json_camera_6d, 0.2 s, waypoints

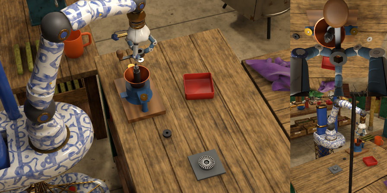R -21 -166 1874, 6 67 74, 23 -73 64, 32, tips 0 -25 132, 21 12 132, -20 12 132. Base. Camera 2295, -5 -67 -74
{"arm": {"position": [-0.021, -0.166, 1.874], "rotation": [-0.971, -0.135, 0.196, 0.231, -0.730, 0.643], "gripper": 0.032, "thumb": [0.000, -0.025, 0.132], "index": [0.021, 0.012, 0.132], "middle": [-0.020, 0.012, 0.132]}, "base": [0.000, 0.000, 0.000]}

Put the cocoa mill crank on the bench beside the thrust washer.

{"arm": {"position": [0.000, -0.176, 1.919], "rotation": [-0.973, -0.129, 0.190, 0.223, -0.731, 0.645], "gripper": 0.018, "thumb": [0.000, -0.013, 0.125], "index": [0.004, 0.002, 0.121], "middle": [-0.004, 0.002, 0.121]}, "base": [0.000, 0.000, 0.000]}
